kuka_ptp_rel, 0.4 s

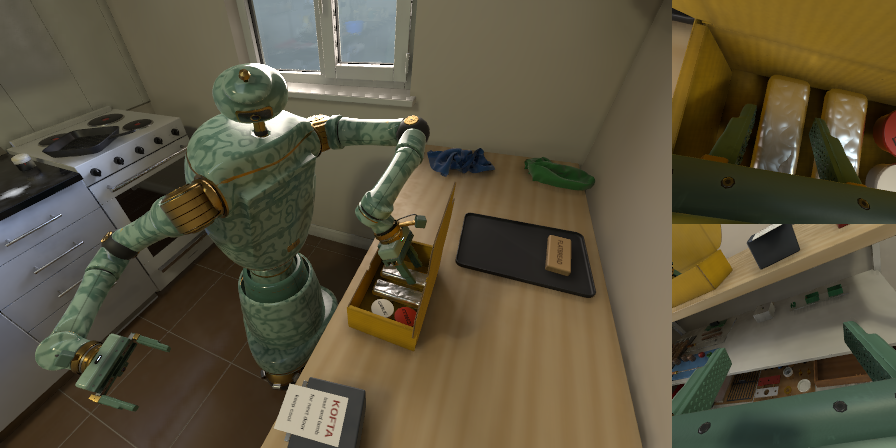R joints -47 19 65 104 -65 86 -107, 219 -516 17, 89 40 -22, 37 -91 -19, 110. L joints 114 16 -107 106 -148 97 77, 569 48 41, 53 10 -84, 19 -98 0, 53. Torso joints 200. Base. Camera 770 -485 670, -50 59 -63, 80 60 -7

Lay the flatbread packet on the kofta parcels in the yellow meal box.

R: PTP_REL {A1 -0.04, A2 -0.09, A3 0.04, A4 0.27, A5 -0.03, A6 -0.16, A7 0.17}
L: PTP_REL {A1 7.58, A2 7.50, A3 4.72, A4 5.60, A5 8.30, A6 1.91, A7 -9.55}
L: GRIP(57.8)
